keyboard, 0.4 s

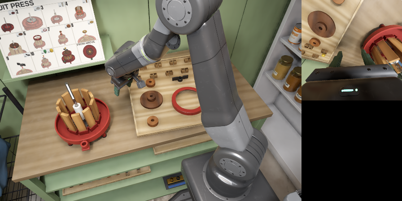R -153 662 656, -25 95 21, -66 -1 -75, 60. Base. Camera 833, -4 75 66, 100 5 0

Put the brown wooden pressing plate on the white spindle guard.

> d37 f18 w23 i4 q20 j7
